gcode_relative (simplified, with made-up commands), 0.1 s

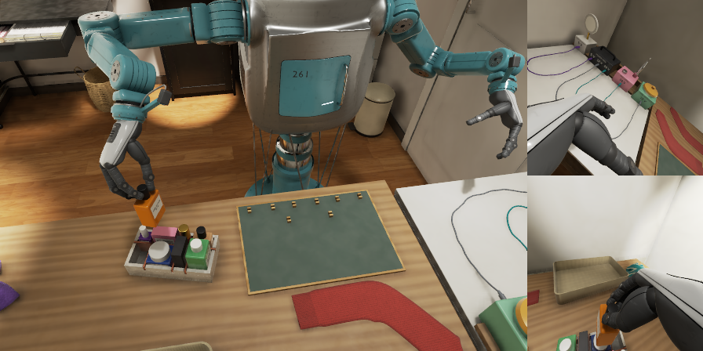R 506 -452 277, 37 31 -87, 63 -78 -1, 12, tips 15 32 125, 21 59 125, 4 60 126. L 403 401 208, 43 -81 -41, -68 -58 44, 96, tips 15 12 123, 21 -106 124, 4 -106 125. Base. Camera 983 -286 802, -67 11 -74, 16 99 0

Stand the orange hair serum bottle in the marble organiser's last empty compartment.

T1 G91 G1 X0.6 Y-15.8 Z-8.9 A0.2 B0.1 C1.6 S0.1
